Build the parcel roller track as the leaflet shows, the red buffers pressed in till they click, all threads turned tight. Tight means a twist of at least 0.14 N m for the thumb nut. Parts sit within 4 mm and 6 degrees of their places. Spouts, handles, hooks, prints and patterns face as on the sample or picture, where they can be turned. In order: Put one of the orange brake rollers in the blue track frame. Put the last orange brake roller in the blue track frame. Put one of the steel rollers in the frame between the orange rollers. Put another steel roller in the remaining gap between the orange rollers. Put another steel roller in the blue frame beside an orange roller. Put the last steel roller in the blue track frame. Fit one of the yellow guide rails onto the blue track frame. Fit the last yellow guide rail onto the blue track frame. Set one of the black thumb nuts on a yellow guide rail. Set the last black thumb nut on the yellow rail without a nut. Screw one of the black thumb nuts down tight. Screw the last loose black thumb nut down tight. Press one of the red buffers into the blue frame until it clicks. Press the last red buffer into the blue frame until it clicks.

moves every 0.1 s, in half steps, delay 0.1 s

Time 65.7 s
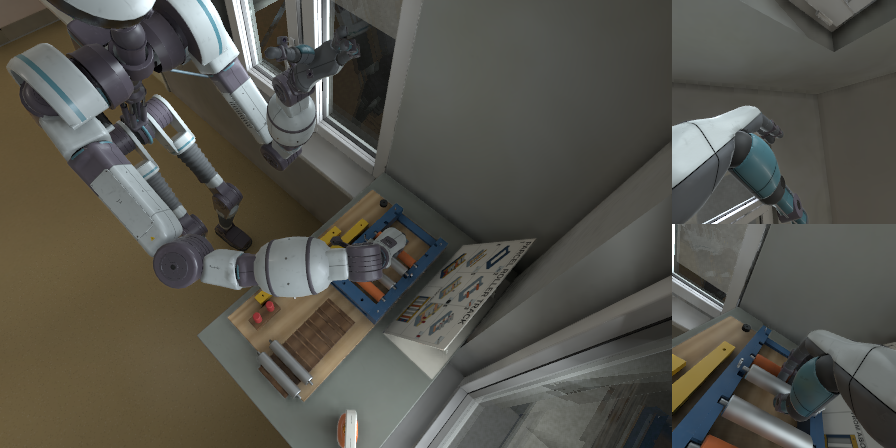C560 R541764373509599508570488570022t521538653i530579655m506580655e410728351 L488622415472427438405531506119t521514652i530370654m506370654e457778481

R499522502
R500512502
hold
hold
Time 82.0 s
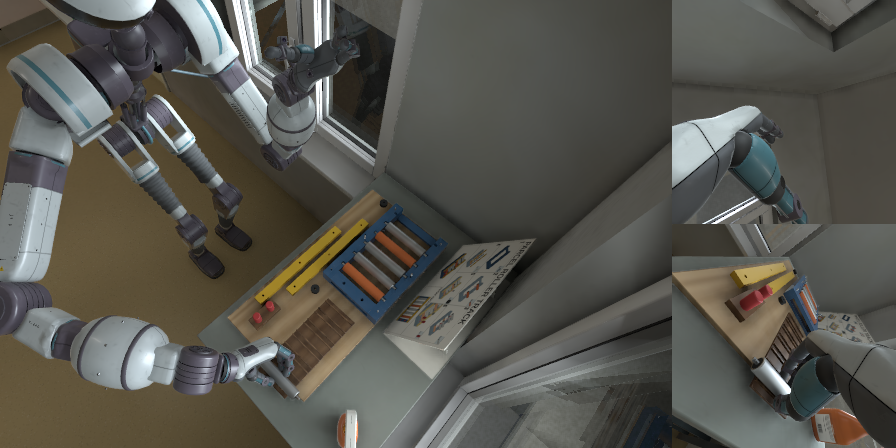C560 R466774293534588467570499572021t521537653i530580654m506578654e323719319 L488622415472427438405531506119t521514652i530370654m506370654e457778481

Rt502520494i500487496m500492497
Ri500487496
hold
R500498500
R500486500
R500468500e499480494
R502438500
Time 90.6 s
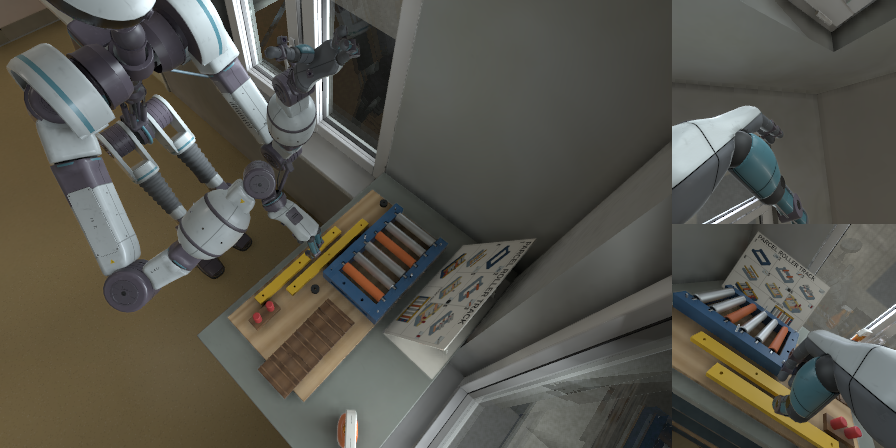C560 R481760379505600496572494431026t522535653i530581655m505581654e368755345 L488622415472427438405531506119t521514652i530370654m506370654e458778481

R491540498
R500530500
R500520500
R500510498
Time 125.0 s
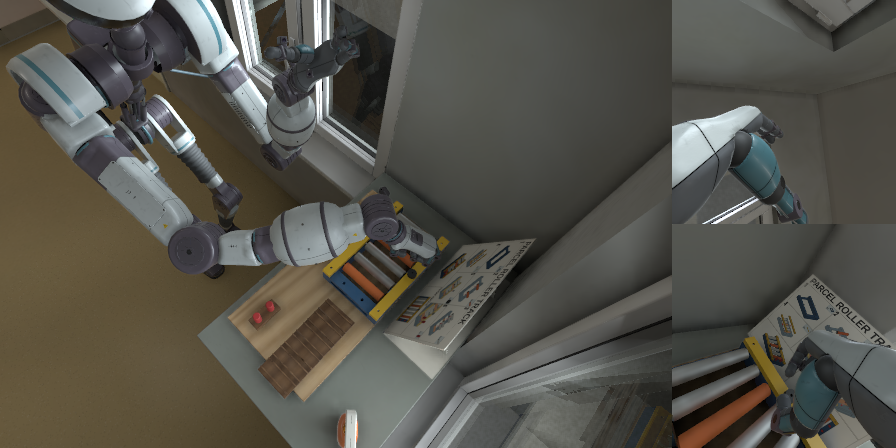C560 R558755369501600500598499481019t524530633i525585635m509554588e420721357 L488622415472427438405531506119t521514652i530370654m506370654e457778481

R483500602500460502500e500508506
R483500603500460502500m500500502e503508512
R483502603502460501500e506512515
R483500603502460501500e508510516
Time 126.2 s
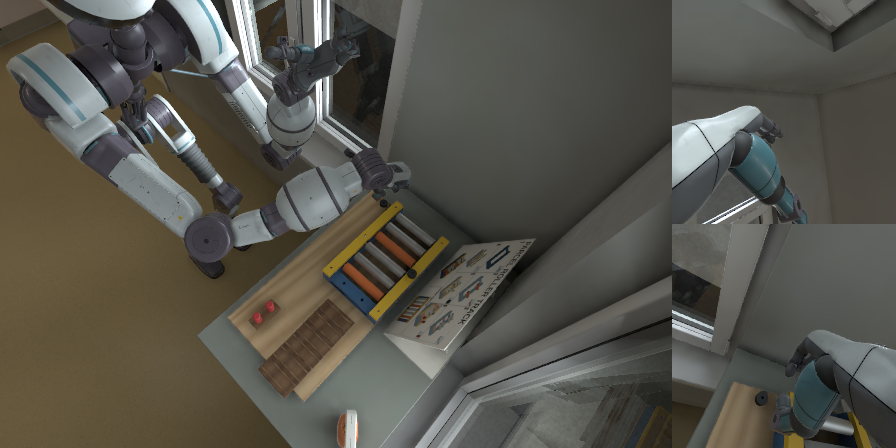C560 R547763428500600499582500557019t524531633i525585636m508554593e424730370 L488622415472427438405531506119t521514652i530370654m506370654e457778481

R500564500
R500544498
R500528500
R500518500
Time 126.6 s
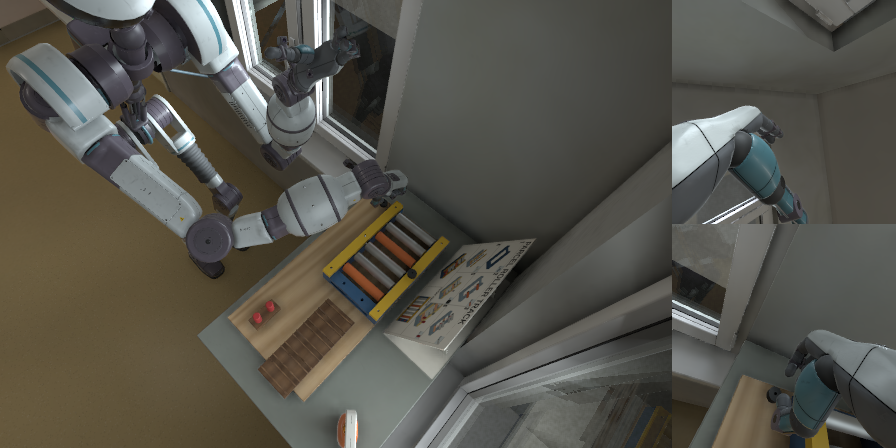C560 R547773428500600500582500557019t524531633i525585636m508554593e423734371 L488622415472427438405531506119t521514652i530370654m506370654e457778481

R500508500
hold
hold
hold
hold
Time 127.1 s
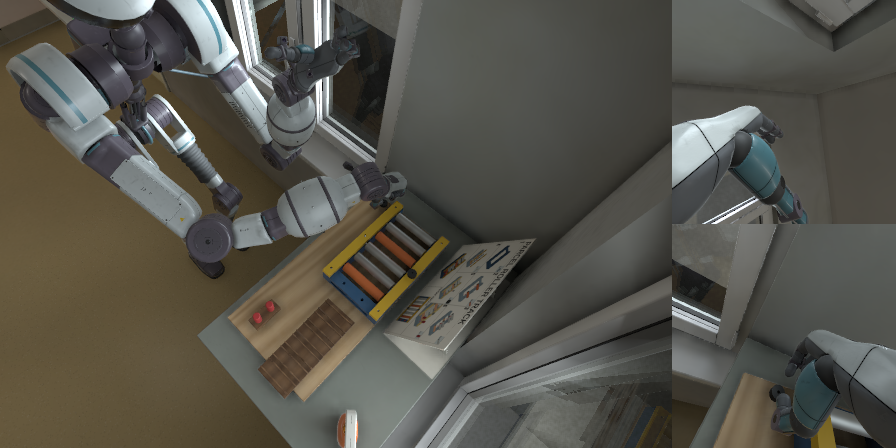C560 R547774428500600500582500557019t524531633i525585636m508554593e422735371 L488622415472427438405531506119t521514652i530370654m506370654e457778482

R498508499
R495518497
R493528498
R496528499
R498528500
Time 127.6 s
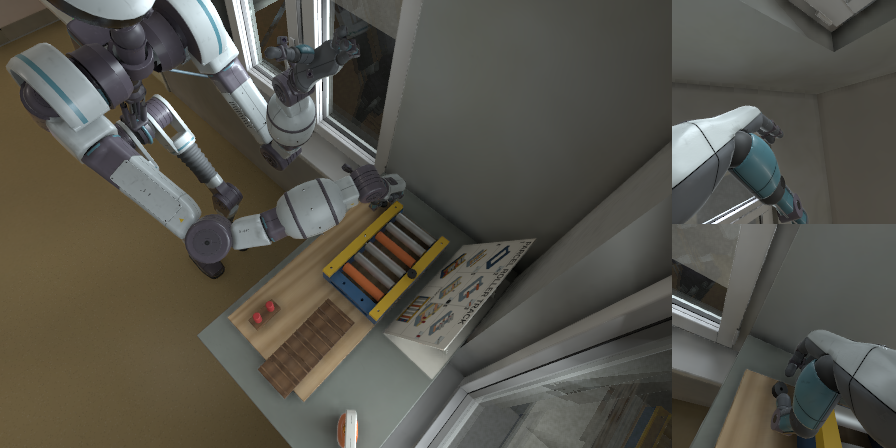C560 R546778428500600500582500557019t524531633i525585636m508554593e421737372 L488622415472427438405531506119t521514652i530370654m506370654e457778482

R500522500
R500514500
R500504500
hold
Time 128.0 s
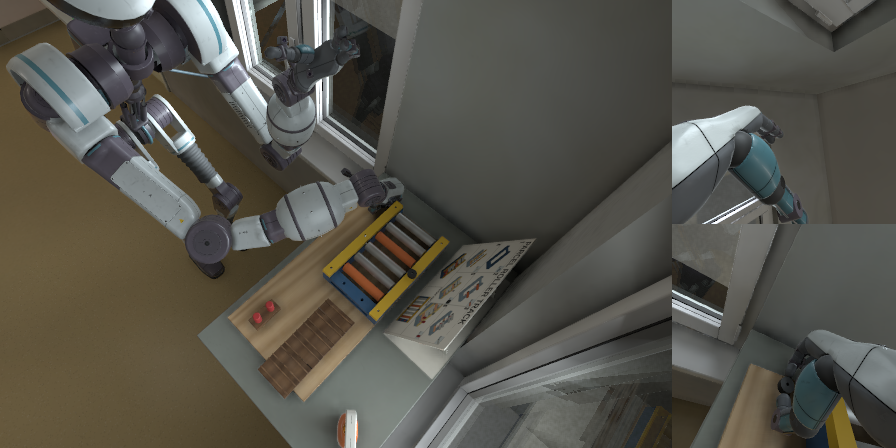C560 R546781428500600501582500557019t524531633i526585635m508554593e420738372 L488622415472427438405531506119t521514652i530370654m506370654e457778482

hold
Rt500504500i500496500
Rt500505500i500495500
hold
Ri501495500
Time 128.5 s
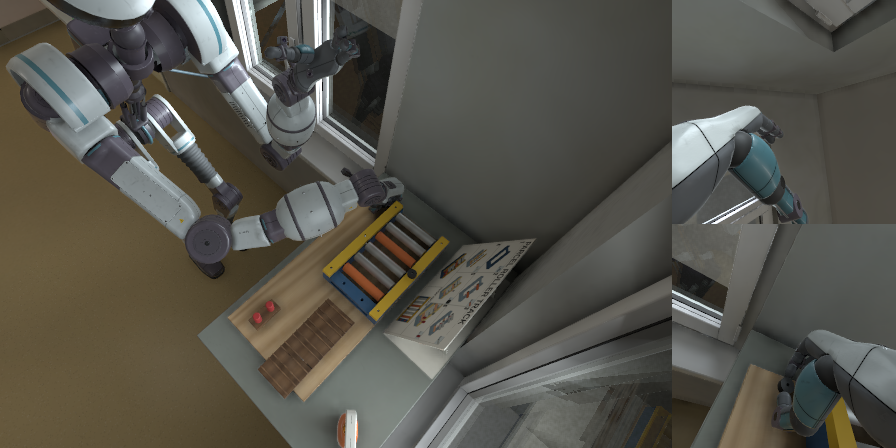C560 R546781428500600501582500557014t524534633i525583636m508554593e420738372 L488622415472427438405531506119t521514652i530370654m506370654e457778482

Ri501495500
Rt501501500i501494500
Rt500502500
Rt500503500i500494500
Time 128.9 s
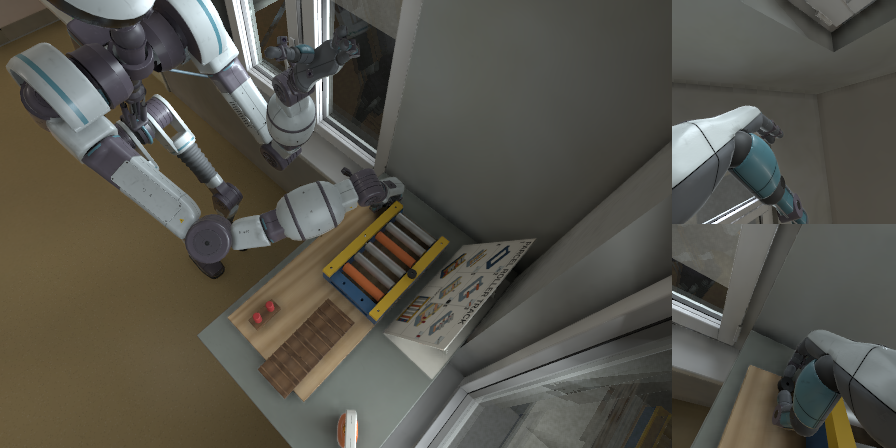C560 R546781428500600501582499557011t524536633i526580636m508554593e421738372 L488622415472427438405531506119t521514652i530370654m506370654e457778482

Rt500500499i500497498
Rt501502498i501495497m500500497
Rt501504498i501493497m500499496
Rt501505498i501495498m500500496
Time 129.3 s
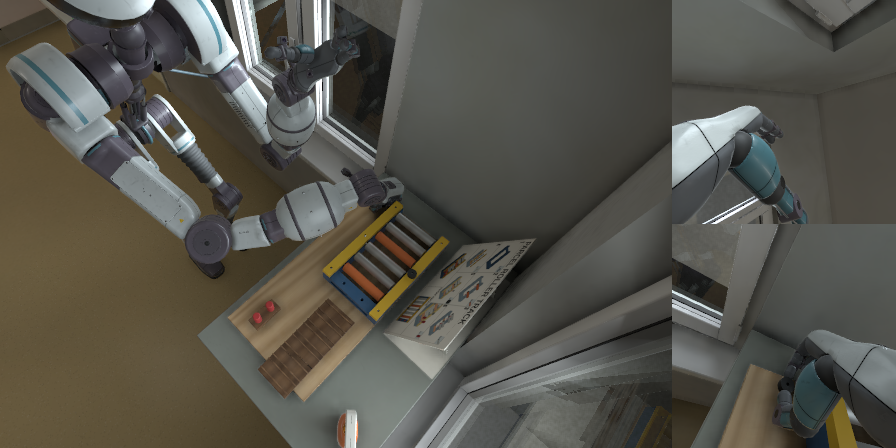C560 R546781428500600501582500557010t524536633i526578634m508554590e420738372 L488622415472427438405531506119t521514652i530370654m506370654e457778482

Rt501506499i501495499m500500496
Rm500500496
R500498500m500500496
R500494500t500506498m500500496
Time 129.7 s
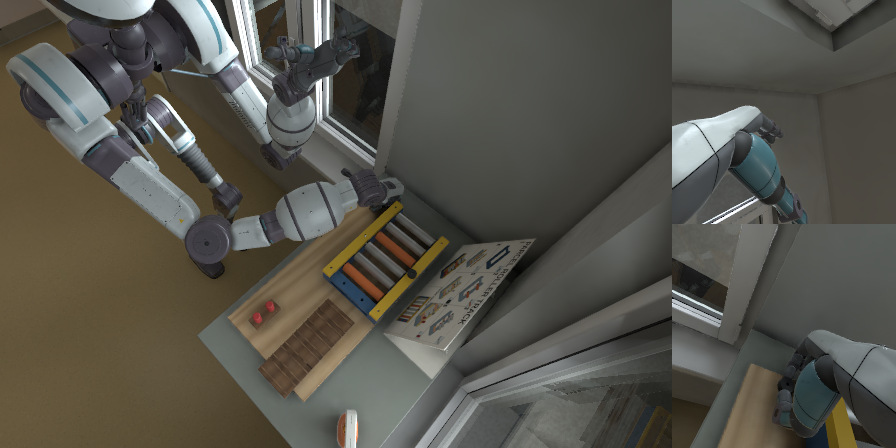C560 R546781428500600500582500557009t524537633i527578635m508554585e420738372 L488622415472427438405531506119t521514652i530370654m506370654e457778482

R500480500
R502460500m500500496
R502434500
R500414502
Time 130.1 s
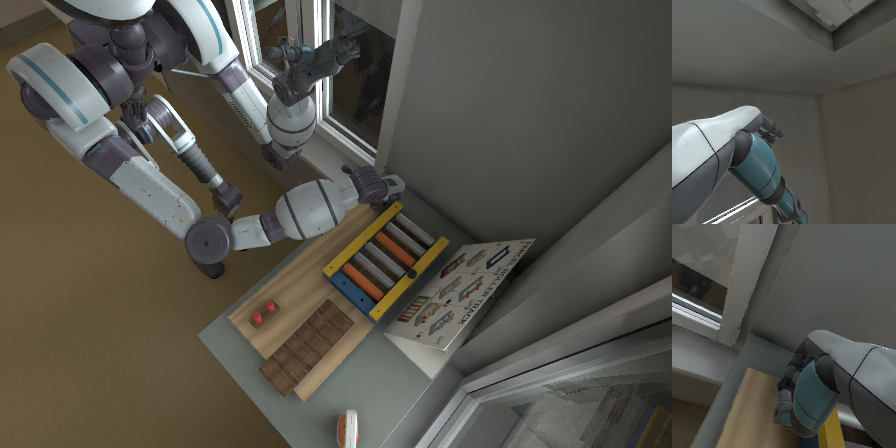C560 R546776428500600500582500557009t524537633i526578635m508554581e421737371 L488622415472427438405531506119t521514652i530370654m506370654e457778481

R493410487500504500500t501505498m500502498e505462472
R479422458500510500500e486470454
R463450427500518500500e462488440
R453476407500524500500
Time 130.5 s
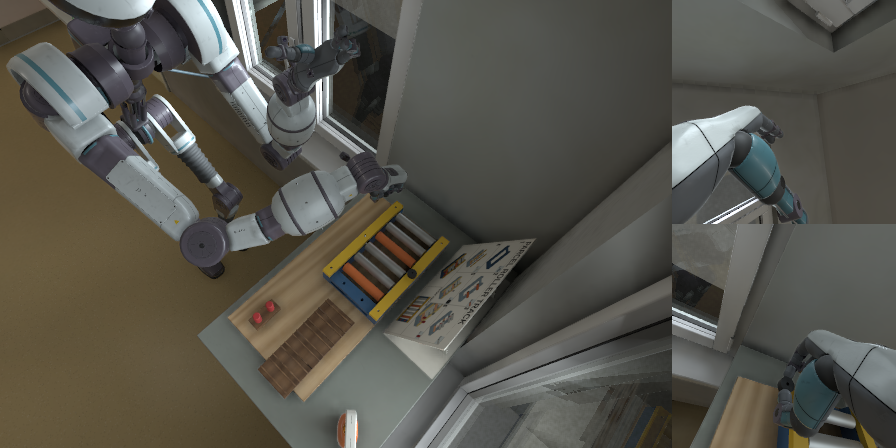C560 R542758420501600500586499551010t524537633i526578635m508556579e419730363 L488622415472427438405531506119t521514652i530370654m506370654e457778482

R449496398500528502500
R448502396500528502500
R450502403501526502500
R455502414500522500500
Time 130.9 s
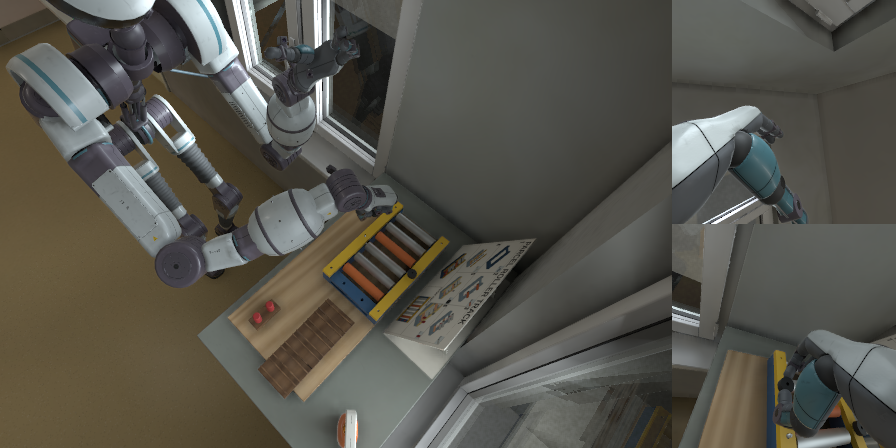C560 R533758402500600500593500536010t524537633i526578635m508556579e409733353 L488622415472427438405531506119t521514652i530370654m506370654e457778482

R467510436500516500500
R482520461500510500500
R492526484
R499524494499502502500e493502498
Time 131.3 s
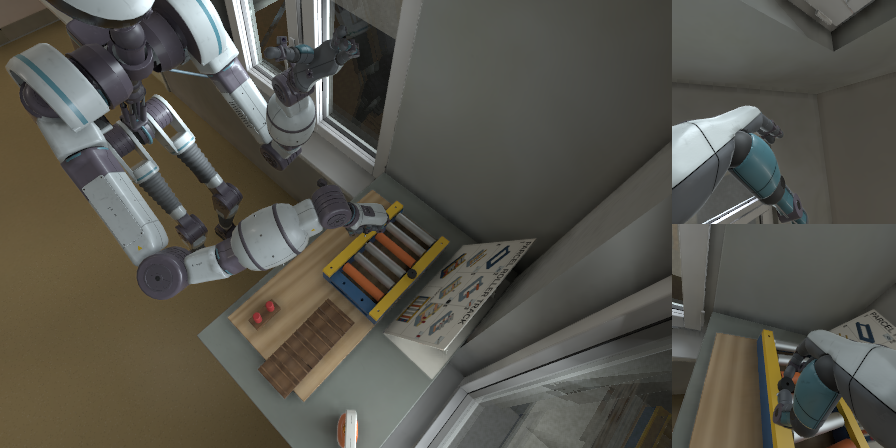C560 R527761390501600501597499526010t524537633i526578635m508556579e398736347 L488622415472427438405531506119t521514652i530370654m506370654e457778482

R502514500
hold
hold
hold
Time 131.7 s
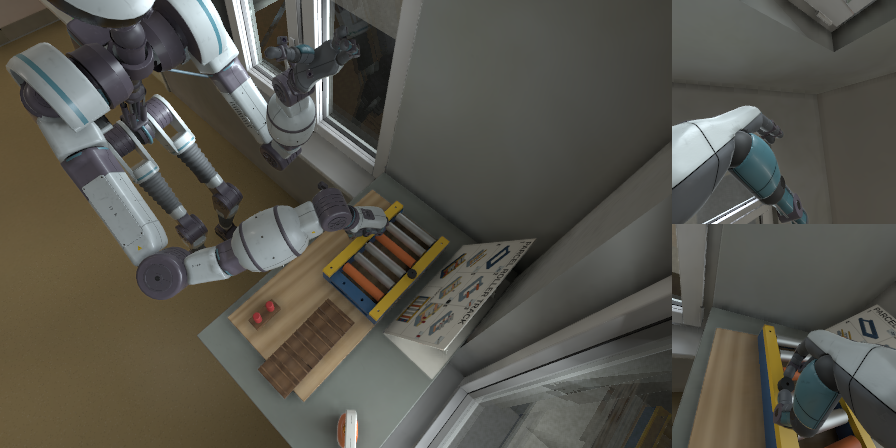C560 R527763390500600500597500525010t524537633i526578635m508556579e398736347 L488622415472427438405531506119t521514652i530370654m506370654e457778482

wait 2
R498502499
R497506497
R497510495
R500512498
R500512500
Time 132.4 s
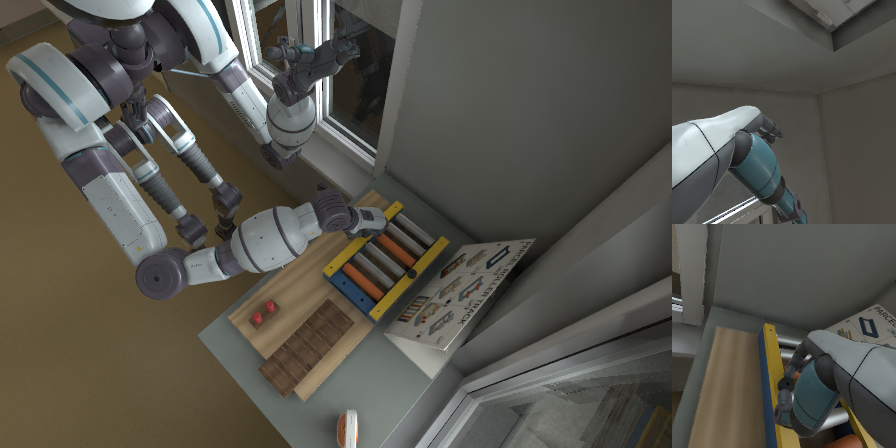C560 R527764390500600500597500525010t524537633i526578635m508556579e397736347 L488622415472427438405531506119t521514652i530370654m506370654e457778482

R500512500
R500516498
R500514500
R500500500
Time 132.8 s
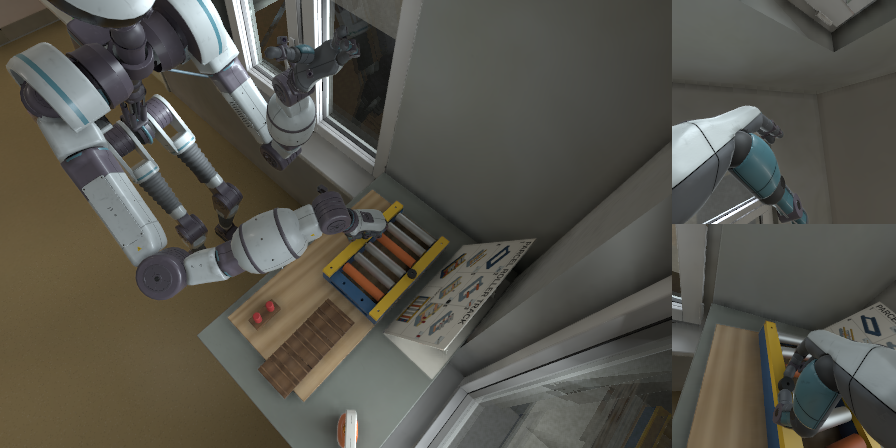C560 R527766390500600500597500525010t524537632i527578635m508556579e397737347 L488622415472427438405531506119t521514652i530370654m506370654e457778482

hold
hold
hold
hold
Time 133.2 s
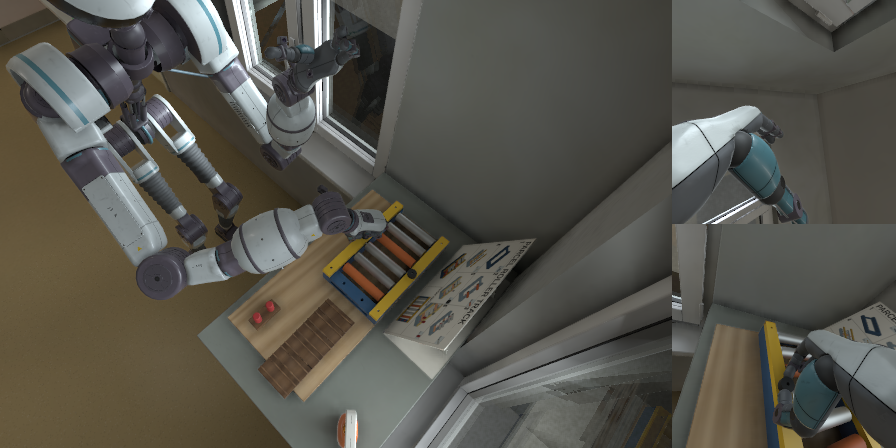C560 R527766390500600500597500525010t524537633i527578635m508556579e397737347 L488622415472427438405531506119t521514652i530370654m506370654e457778482

hold
R498500500500502500500
R498502500500514500500
R498502500500526500500
R498502500500532500500
R499502502500534500500
